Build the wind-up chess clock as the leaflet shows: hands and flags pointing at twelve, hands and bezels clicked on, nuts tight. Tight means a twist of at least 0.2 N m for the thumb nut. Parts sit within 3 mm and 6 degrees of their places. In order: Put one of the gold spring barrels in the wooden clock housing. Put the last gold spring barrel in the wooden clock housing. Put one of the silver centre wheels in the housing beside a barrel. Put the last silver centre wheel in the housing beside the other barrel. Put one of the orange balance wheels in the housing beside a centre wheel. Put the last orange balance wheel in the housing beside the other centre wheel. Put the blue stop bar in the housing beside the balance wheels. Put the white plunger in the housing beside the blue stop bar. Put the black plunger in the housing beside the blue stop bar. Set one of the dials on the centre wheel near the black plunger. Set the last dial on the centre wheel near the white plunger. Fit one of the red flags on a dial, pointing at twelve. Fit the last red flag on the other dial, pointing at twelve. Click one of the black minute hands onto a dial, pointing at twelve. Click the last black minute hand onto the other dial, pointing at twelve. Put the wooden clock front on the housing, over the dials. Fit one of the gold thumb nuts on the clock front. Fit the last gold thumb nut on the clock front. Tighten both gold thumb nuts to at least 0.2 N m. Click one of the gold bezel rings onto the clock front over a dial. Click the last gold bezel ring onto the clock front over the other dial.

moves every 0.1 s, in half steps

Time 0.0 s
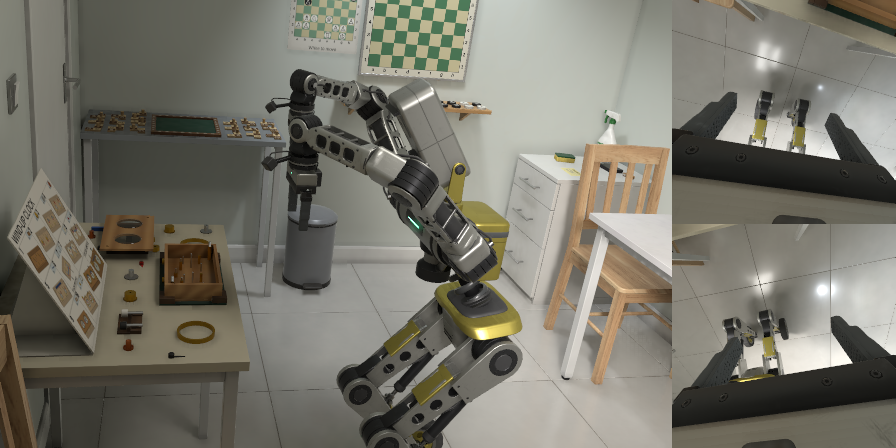C522 R487653734500600500474500597110e537618782 L492662642500600500474500596110e550620602

hold
R500496500 L500496500
R500488500e500488500 L500488500e500488500
R500476500e500474500 L500476500e500474500
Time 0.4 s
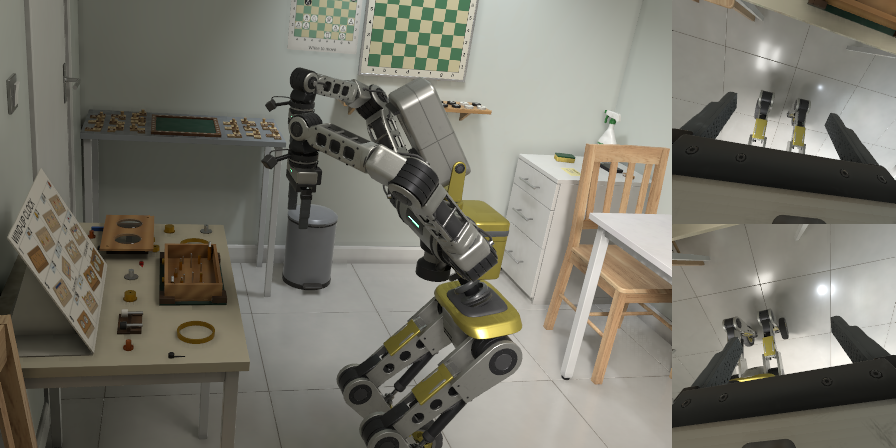C522 R487652734500600500474500597110e537617782 L492661642500600500474500596110e550619602

R500466500e500462500 L500464500e500462500
R500456500e500458500 L500456500e500458500
R500446500e500454496 L501448502e499454503
R500448500e500454496 L501448502e499456503
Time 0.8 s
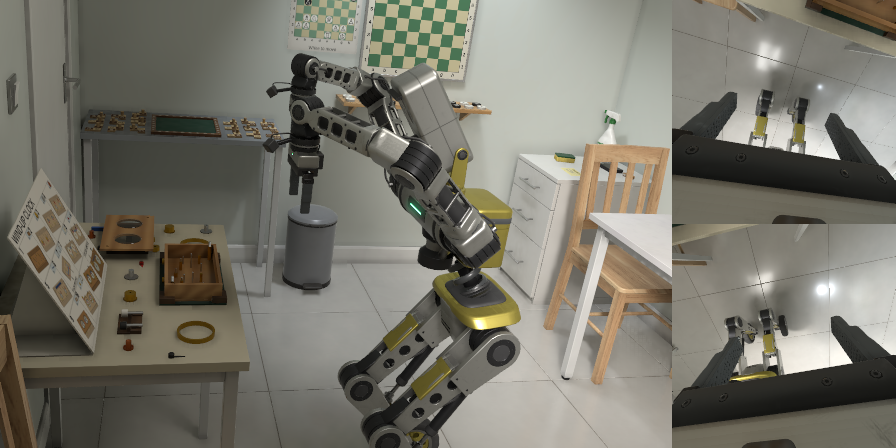C522 R487641734500600500474500597110e537608781 L492650642500600500474500596110e550610602

R500454500e499456498 L500454500e501458502
R500458500e500458500 L499458498e500458500
R500458500e500458500 L500458500e500458500
R500460500e500460500 L500460500e500458500
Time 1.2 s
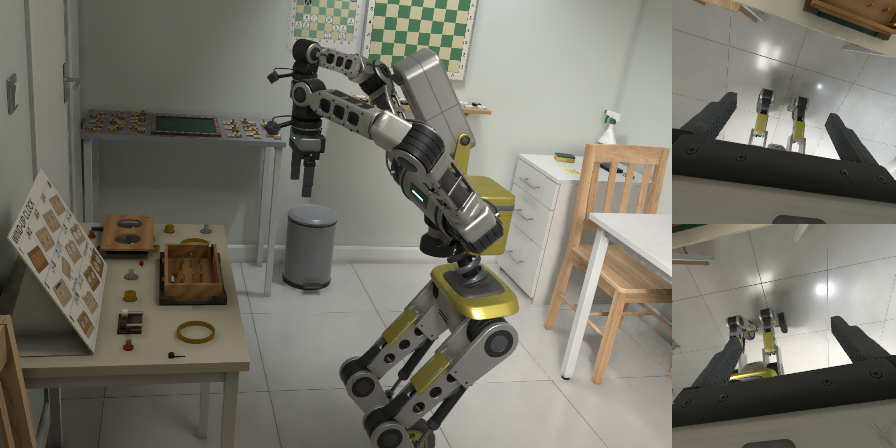C522 R487633734500600500474500597110e537599781 L492642642500600500474500597110e550601602

R500460500e500460500 L500460500e500460500
R500462500e501460502 L500462500e500460500
R500460500e500460500 L500460500e500460500
R500460500e500460500 L500460500e500460500
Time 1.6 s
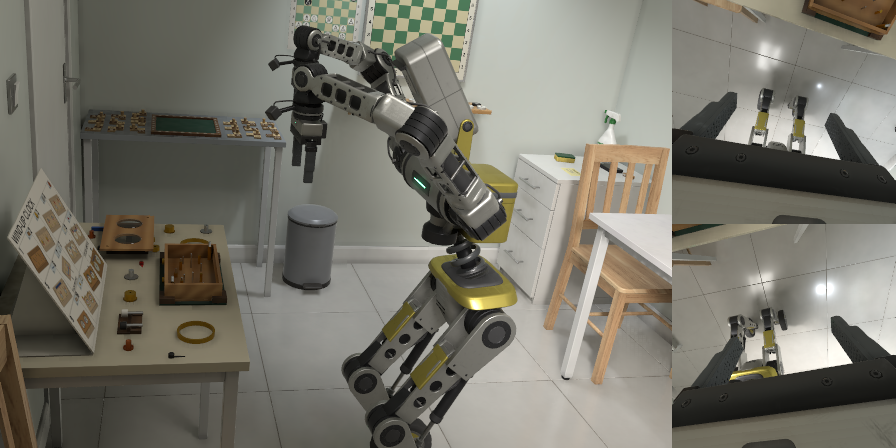C522 R487623734500600500474500597110e537590781 L492632642500600500474500596110e551592602

R500460500e500460500 L500460500e500460500
R500462500e500460500 L500462500e499460498
R500462500e499460503 L500462500e499460498
R500458500e500458500 L500458500e500458500
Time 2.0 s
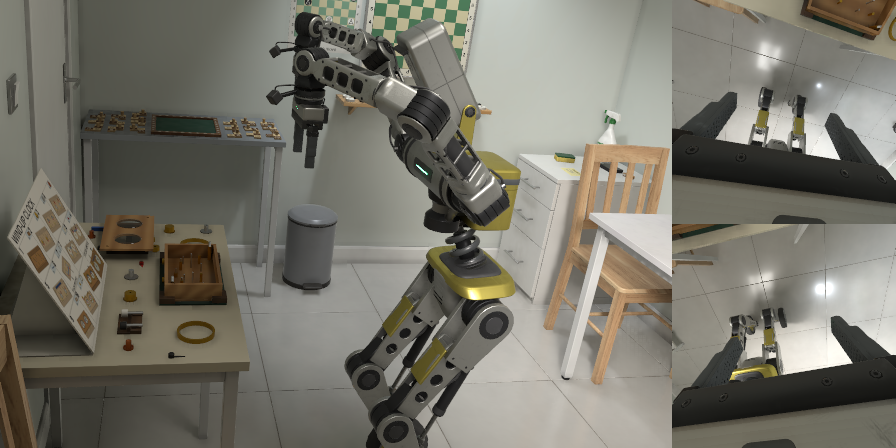C522 R487615734500600500474500597110e537582781 L492624642500600500474500596110e550584602

R500458500e500458500 L500458500e500458500
R500464500e499460503 L500464500e499458498
R500476500e498466505 L500474500e500464496
R500488500e499480503 L500486500e499480498
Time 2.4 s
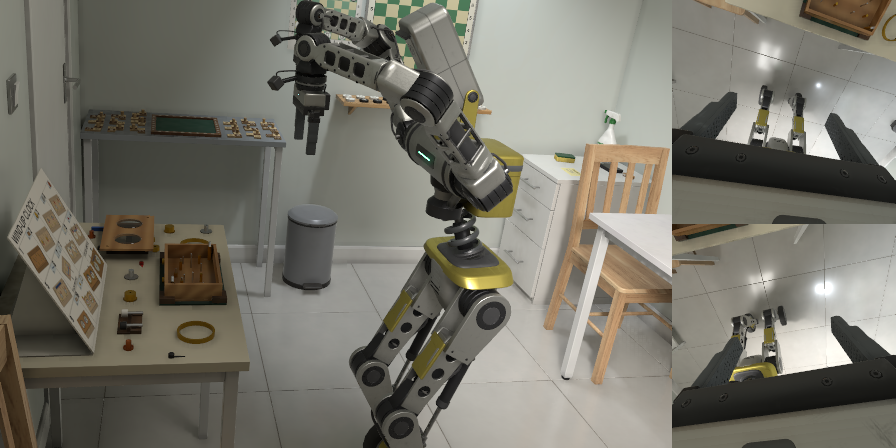C522 R487608734500600500474500597110e537573782 L492617642500600500474500596110e550575602

L500496500
hold
hold
hold
R500498500
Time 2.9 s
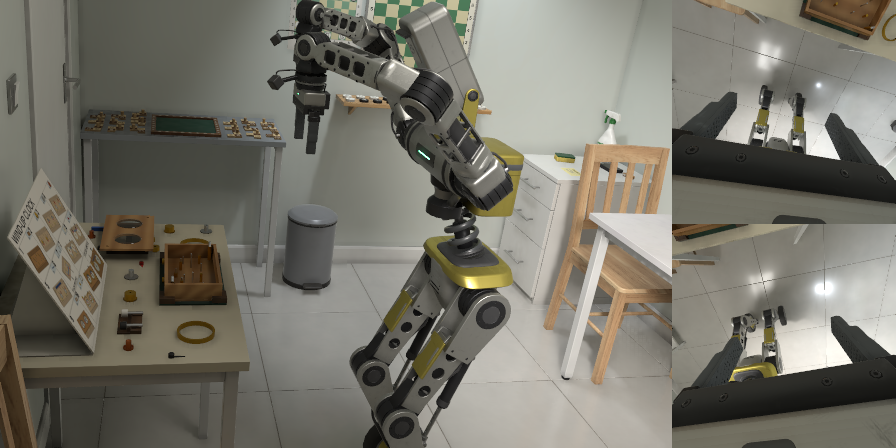C522 R487608734500600500474500597110e537573782 L492617642500600500474500596110e550574602

B504500497
L500500500 B513500490
B526500480
B539499470
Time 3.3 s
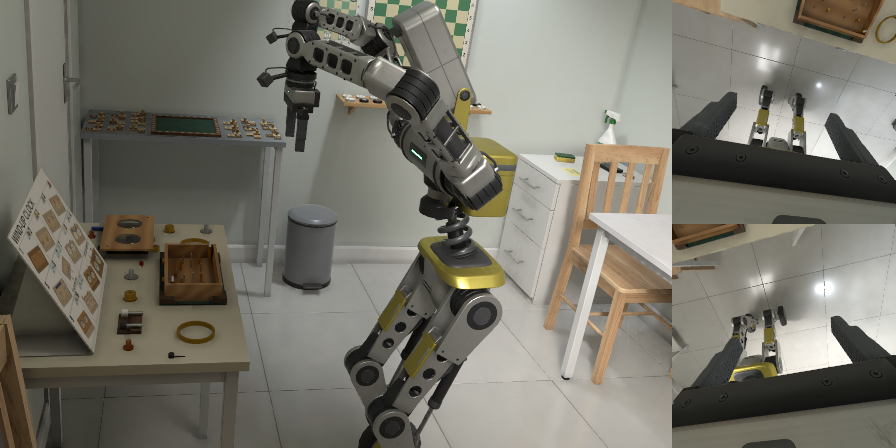C522 R482608736500600500478500598110e535573782 L484617645499600500478500597110e543574602

B550498462
R496502502 L496502502 B558498456
B563497453
L498500501 B564497451
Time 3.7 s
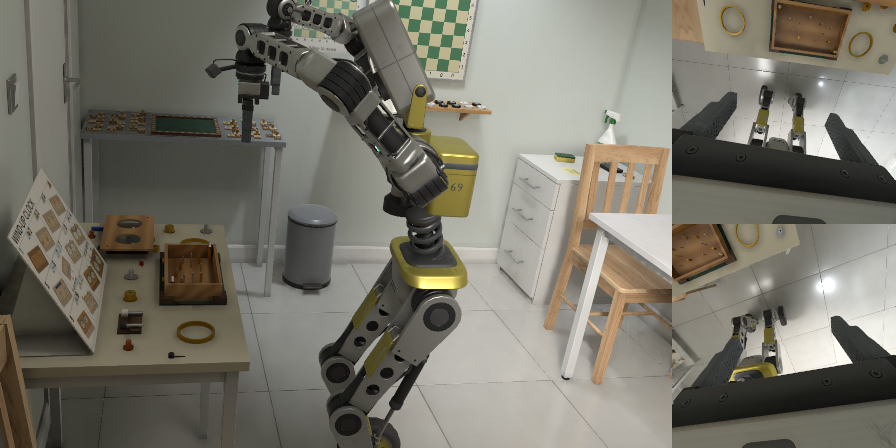C522 R464608746500600500491500600110e524573784 L454617655500600500491500600110e509574604

R501500502 B563497452
B559498454
B552498459
B543498466
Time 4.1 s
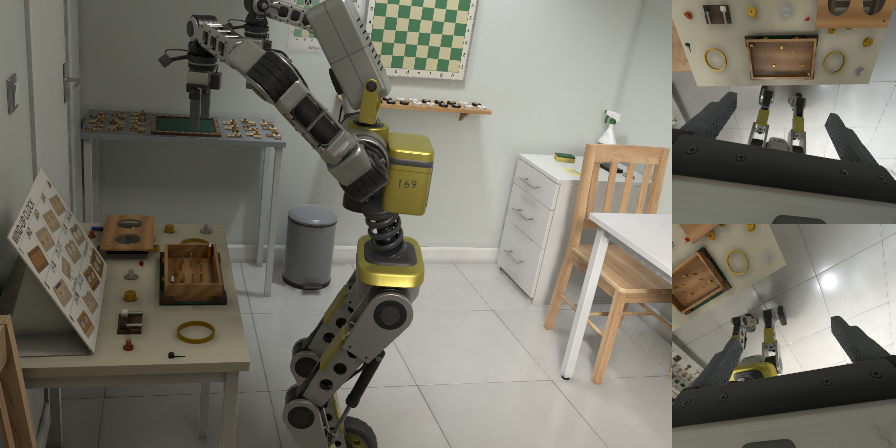C522 R449608757500600500504500600110e513573788 L426617668500600500504500600110e474574611

B532499476
R502498499 B519500485
L503498497 B508500497
B509500512
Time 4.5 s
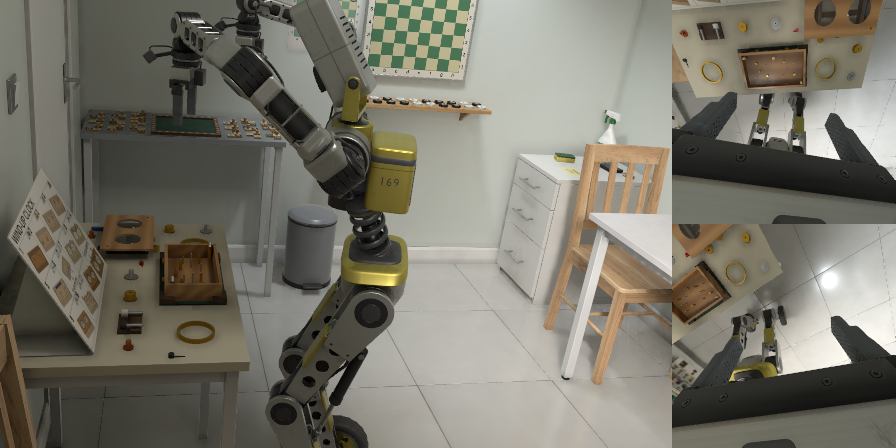C522 R444608761500600500508500600110e508573789 L419617673500600500507500600110e460574615

B520500531
R492502497 L495502498 B533501548
B542502559
L498502496 B546503563
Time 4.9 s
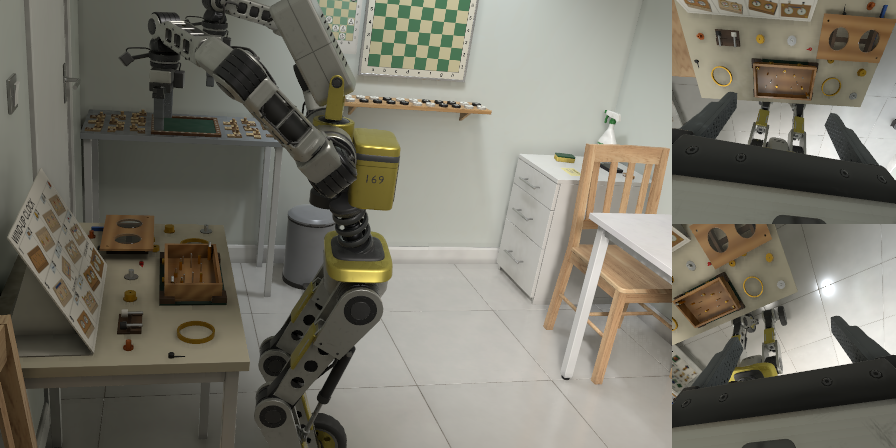C522 R419608747500600500493500600110e482573786 L407617656500600500492500600110e458574607

B544503561
B537502553
B526501538
B513500519
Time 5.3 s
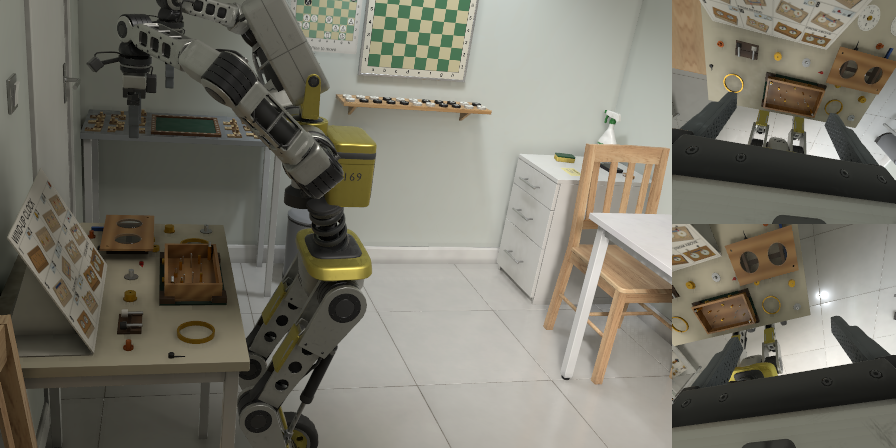C522 R397608731500600500480500598110e451573777 L398617640500600500479500598110e454574596

R506498504 L503498503
L502498505
hold
hold
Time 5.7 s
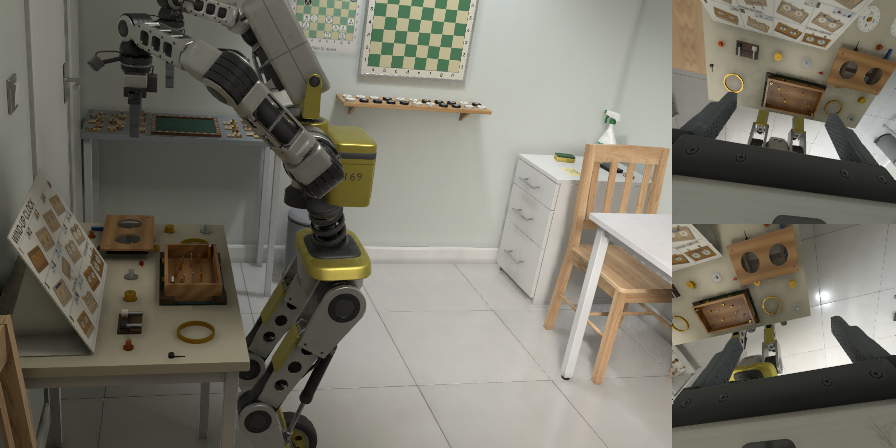C522 R397608731500600500479500598110e450573776 L398617640500600500479500598110e454574596

hold
hold
hold
R500502504
R497508517501504502500
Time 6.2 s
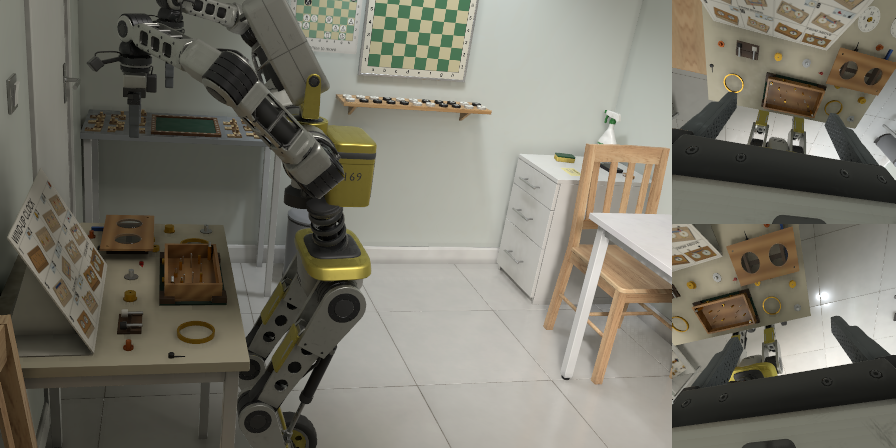C522 R397608731500600500479500598110e450573777 L398617639500600500478500598110e454575596

R495520537503510501500
R494534560504516500500
R495550577506518499500e521530541
R499566590507520501500e526540550
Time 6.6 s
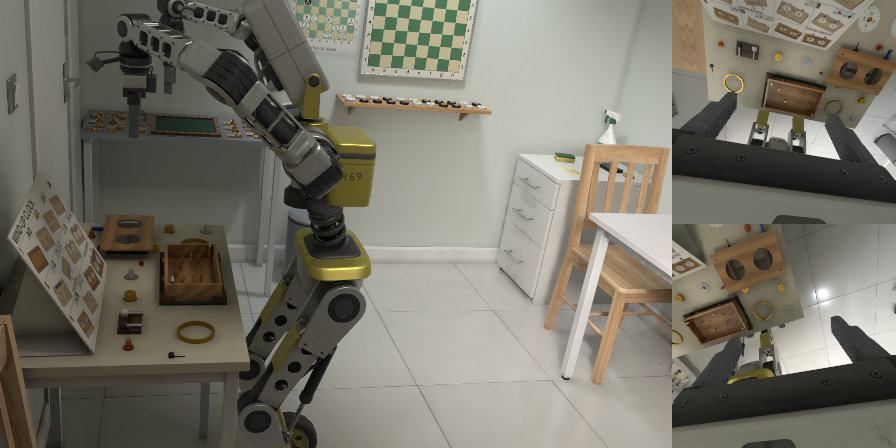C522 R395615743499600503489497599110e452578783 L398617639500600500478500598110e454574596

R503584595506522499500e527554556
R510600592505520498500e525568557
R516616580506516495500e523580556
R521628563504510494500e516592552
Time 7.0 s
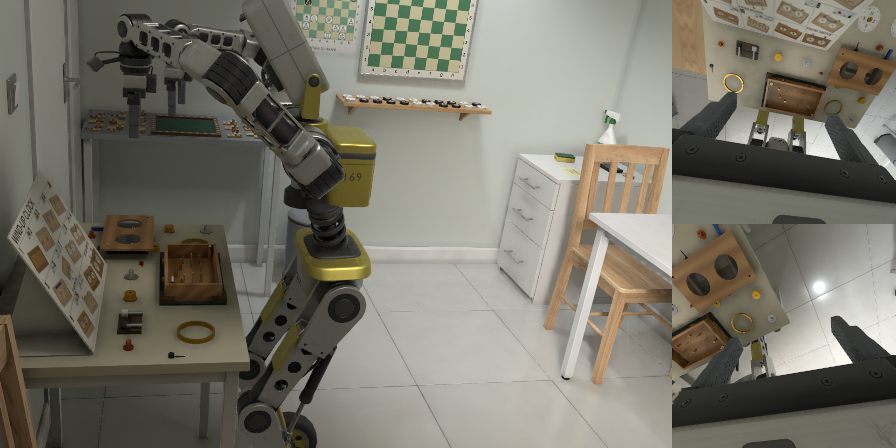C522 R397636762502600507503493600110e457592795 L398617639500600500478500598110e454575596

R525636537502504495500e511596543
R526636510502498495500e504600533
R525630482500490496500e498602525
R524618461497484497500e488598512
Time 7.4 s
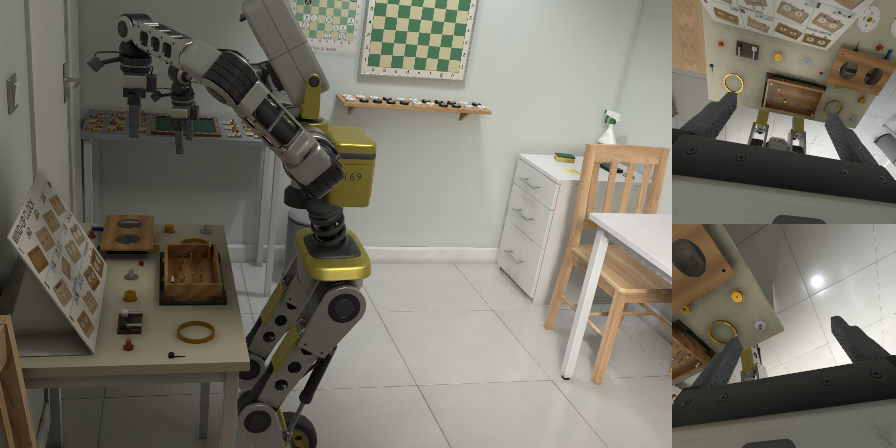C522 R403665765505600508502492600110e458614803 L398617639500600500478500598110e454575596

R523604444494482501500e485588505
R521586434493480503500e481582497
R519568430494480505500e481574491
R514550433494482505500e481556491
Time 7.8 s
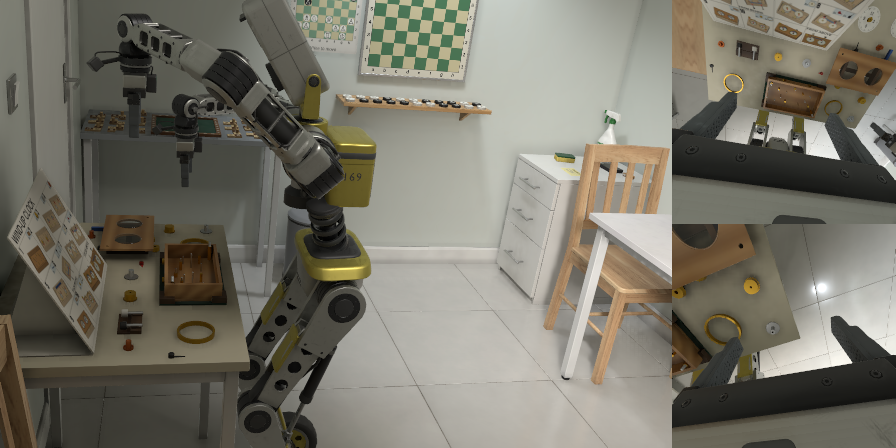C522 R407683754504600504489496599110e455632803 L398617639500600500478500598110e454575596

R512538444494484505500e484542489
R508522459495488504500e488528492
R505512478496494502500e493514494
R500504491e497506497
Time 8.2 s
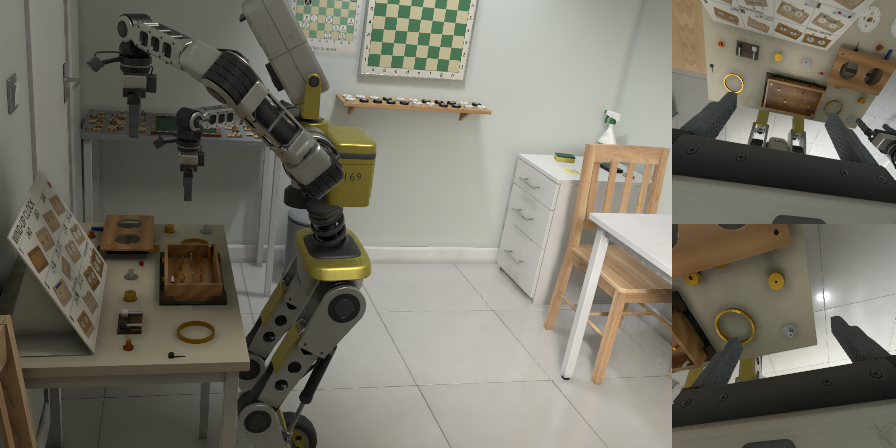C522 R409690743500600501479499598110e452638801 L398617639500600500478500598110e454575596

Re500502500
hold
hold
R486518498500500500460 L499528498500500500460
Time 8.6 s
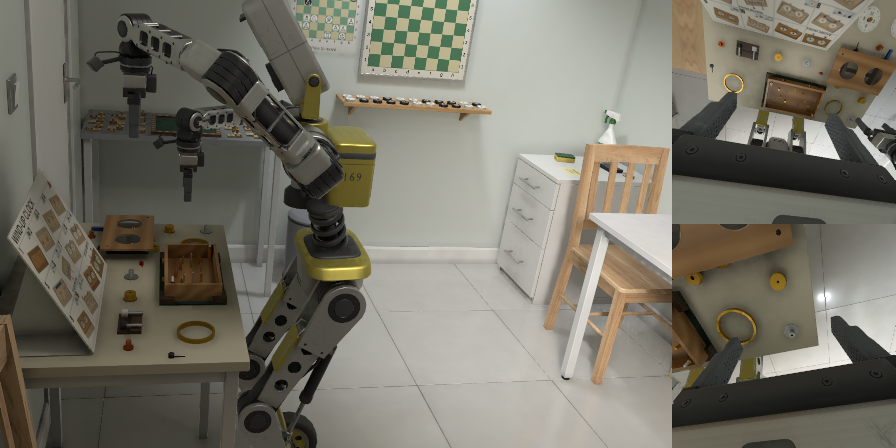C522 R409690743500600500479500598110e452639801 L398617639500600500478500598110e454575596

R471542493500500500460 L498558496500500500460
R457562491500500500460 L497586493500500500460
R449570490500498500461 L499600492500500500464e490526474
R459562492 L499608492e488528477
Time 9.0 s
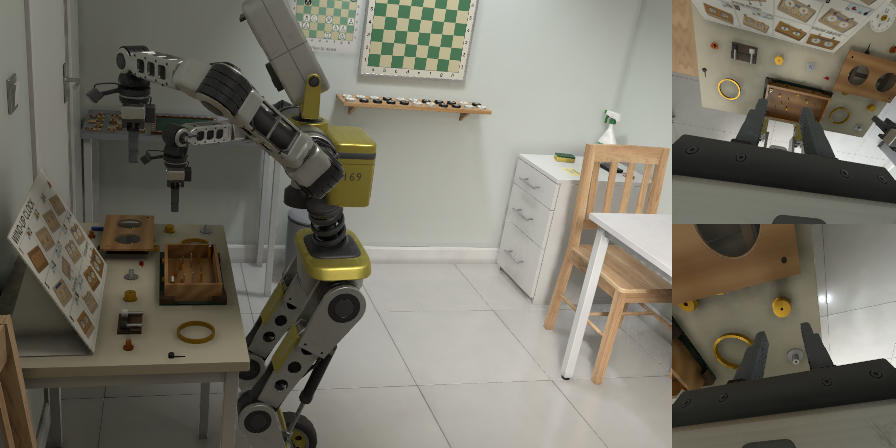C522 R400703741501600500478500598041e448650796 L397636638500600500478500598041e452579591

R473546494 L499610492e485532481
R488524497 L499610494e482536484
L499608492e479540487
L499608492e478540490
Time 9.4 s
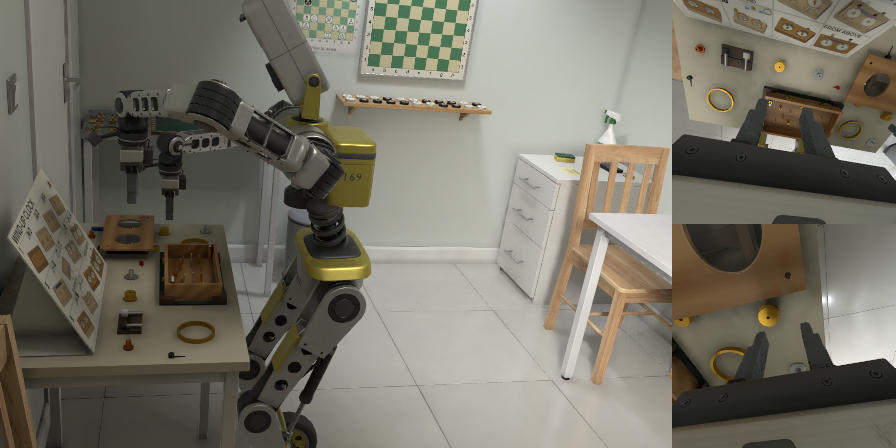C522 R397708740500600500478500598041e446655793 L397660636500600500478500598041e448587588

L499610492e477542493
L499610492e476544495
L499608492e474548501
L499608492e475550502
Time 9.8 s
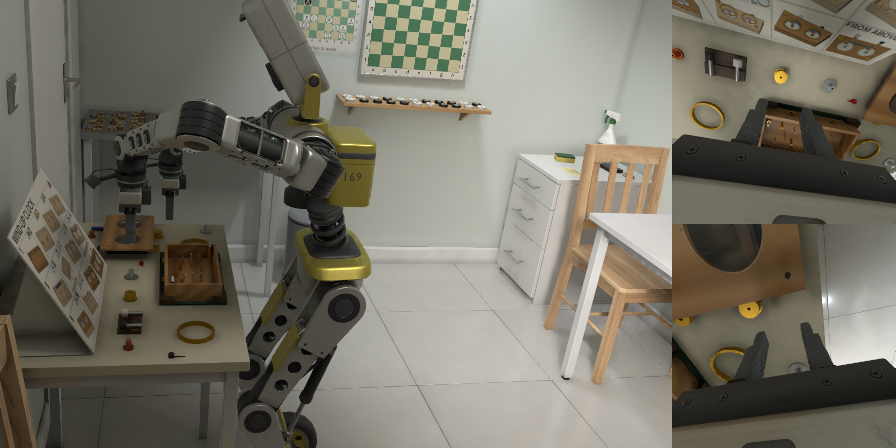C522 R397708740500600500478500598041e446654793 L397683635500600500479500598041e443597587

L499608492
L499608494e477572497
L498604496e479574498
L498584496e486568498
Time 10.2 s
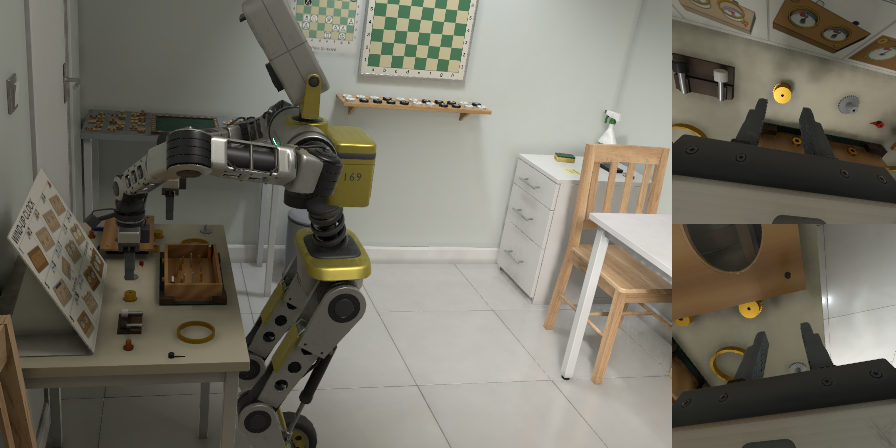C522 R397708740500600500478500598041e446654793 L397704633500600500478500598041e437611588

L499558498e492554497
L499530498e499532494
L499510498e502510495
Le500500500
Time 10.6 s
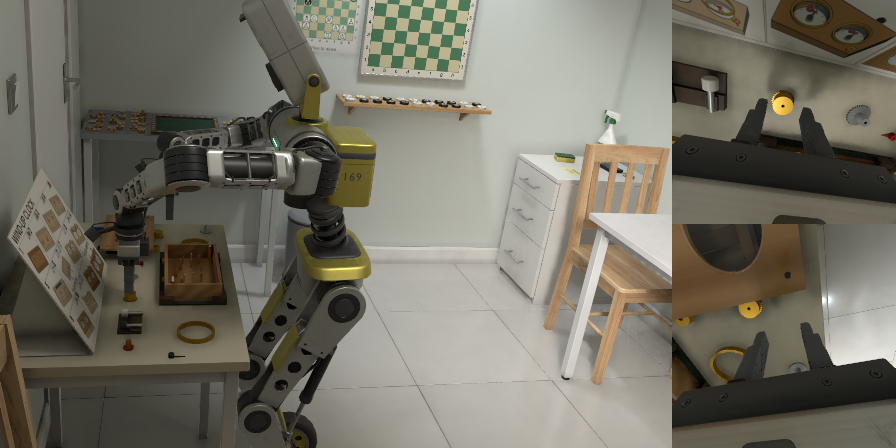C522 R397708740500600500478500598041e446654793 L396712633500600500478500598041e436619587

hold
hold
R494494487
R489492474
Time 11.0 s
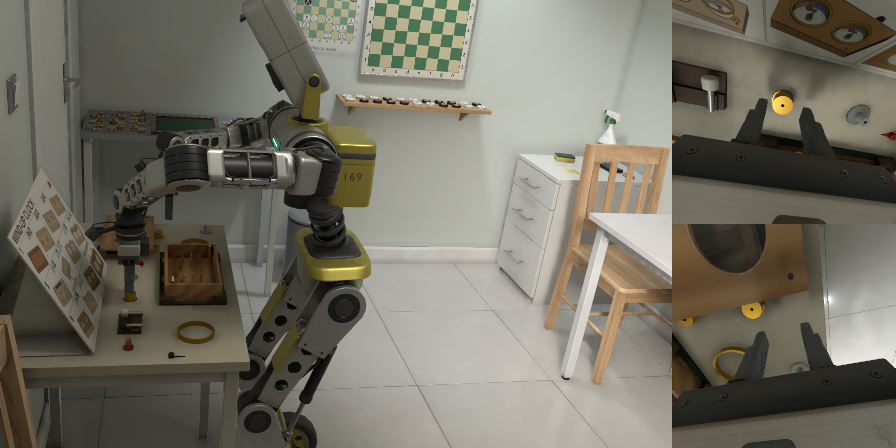C522 R397707739500600500478500598041e446655792 L396712633500600500478500598041e436618587

R481494458
R478498451500502500500
R481504458
R488508473
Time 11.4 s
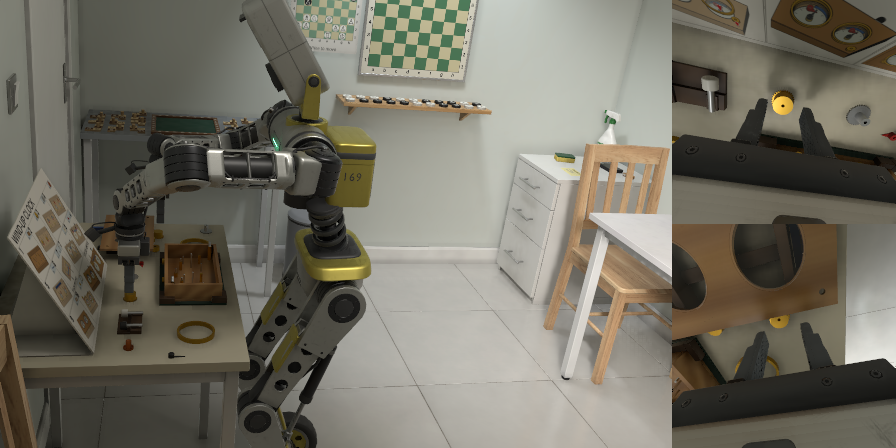C522 R393707730500600500479500598041e439661785 L396712633500600500478500598041e436618587

R494508487
hold
hold
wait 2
R500512500
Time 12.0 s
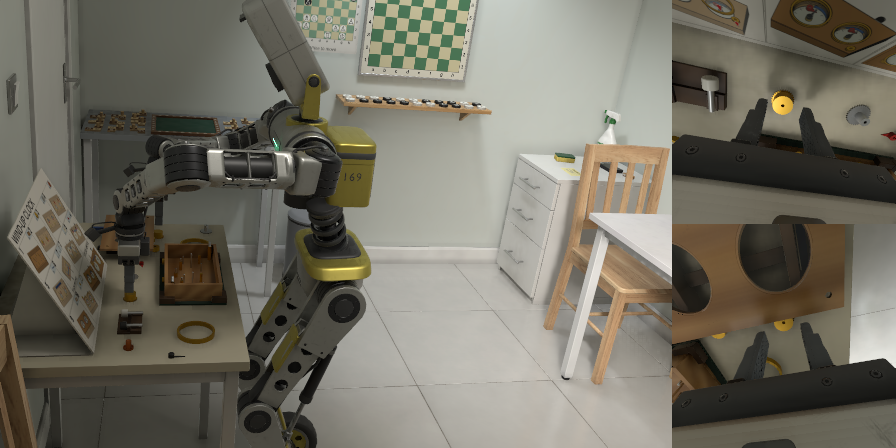C522 R392708729500600500479500598041e438662783 L396712633500600500478500598041e436618587

R503526501
R503536501
R500536500
R500534500
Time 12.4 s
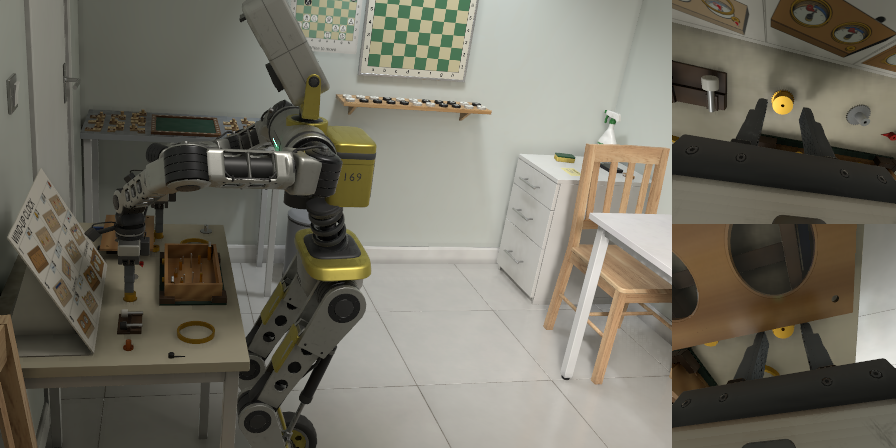C522 R392714729500600500479500598041e439664783 L396712633500600500478500598041e436618587

R500528500
R502516499
hold
hold
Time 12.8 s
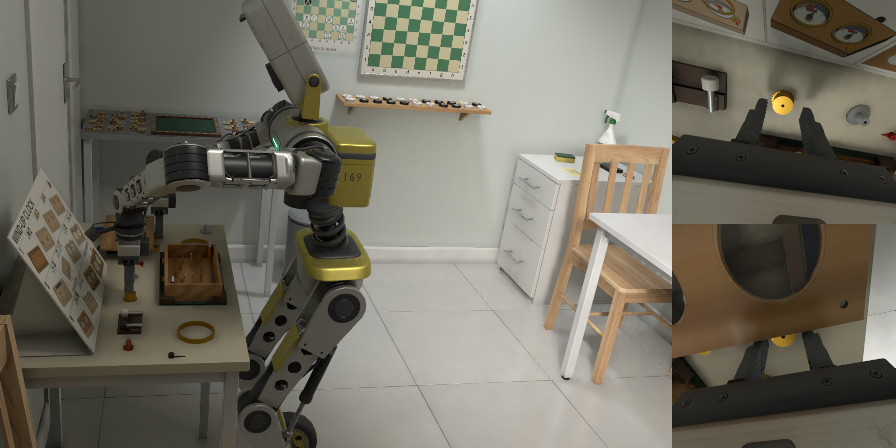C522 R392718729500600500479500598041e440665783 L396712633500600500478500598041e436618587

R500500500500500500460
hold
hold
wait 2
R505498502
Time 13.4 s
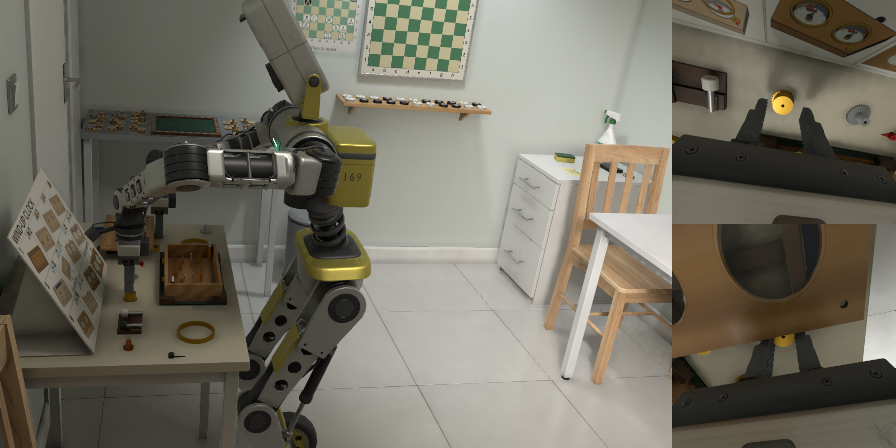C522 R393718729500600500479500598025e440665783 L396712633500600500478500598041e436618587

R512490503
R510470502
R504448500e497490503
R502428495
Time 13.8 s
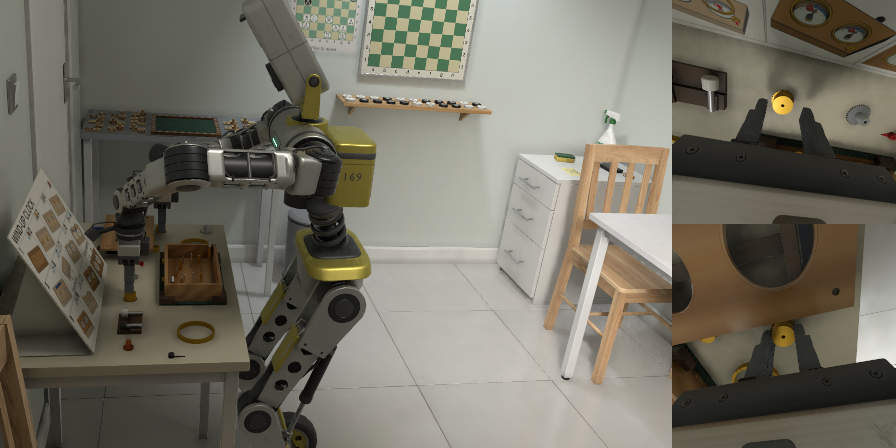C522 R394712729500600500479500598025e440663784 L396712633500600500478500598041e436618587

R511422484e478476501
R529438461e471478493
R547462433e463486481
R557484418e456490469
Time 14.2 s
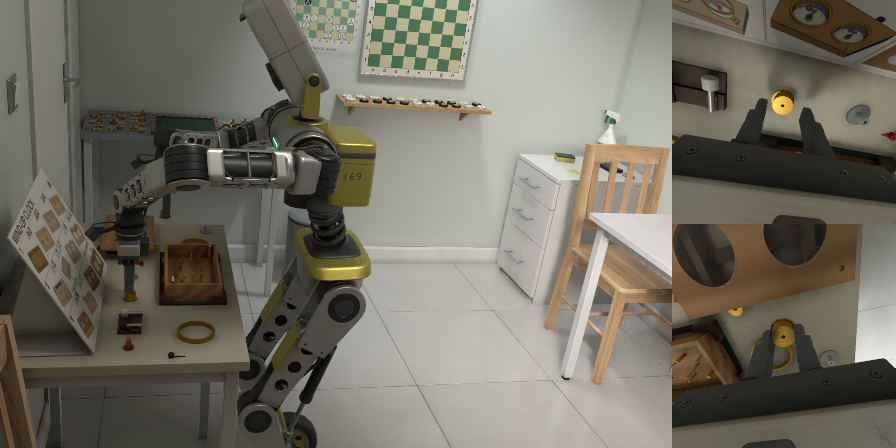C522 R400699721500600500479500598025e434659782 L396712633500600500478500598041e436618587

R559494412e452492462
R561498411e450494452
R561500411e445490441
R561500411e444488433
